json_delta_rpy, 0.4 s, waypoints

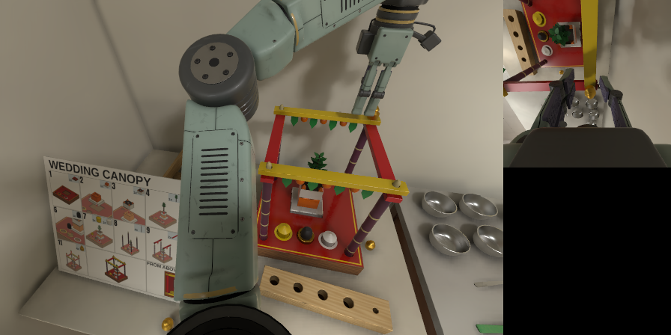R 617 -376 1108, -1 1 -100, 89 -46 -1, 43. Base. Head -14 44. Camera 235 -20 1345, 69 -18 -70, -25 -97 0

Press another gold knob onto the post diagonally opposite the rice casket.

{"arm": {"position": {"x": 45.5, "y": 156.6, "z": 14.2}, "rotation": {"roll": -2.8, "pitch": 1.3, "yaw": 20.8}, "grip": 0.37}, "base": {"forward": 0.0, "left": 0.1, "turn_left": 0.0}}
